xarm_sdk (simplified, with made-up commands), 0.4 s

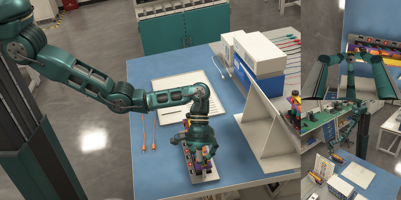R 587 -35 122, 0 0 -100, 11 99 0, 22, tips 0 -19 152, 16 9 152, -17 10 152. Base. Camera 644 -725 880, -23 79 -57, 97 16 -18
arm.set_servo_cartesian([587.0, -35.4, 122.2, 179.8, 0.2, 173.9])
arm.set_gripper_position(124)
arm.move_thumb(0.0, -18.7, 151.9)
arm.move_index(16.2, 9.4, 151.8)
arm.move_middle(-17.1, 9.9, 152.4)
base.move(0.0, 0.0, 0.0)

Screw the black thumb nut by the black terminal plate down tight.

arm.set_servo_cartesian([587.8, -35.9, 122.1, 179.9, 0.1, 151.7])
arm.set_gripper_position(137)
arm.move_thumb(0.0, -19.7, 152.0)
arm.move_index(17.4, 9.5, 151.9)
arm.move_middle(-18.3, 11.0, 152.5)
base.move(0.1, 0.0, 0.0)
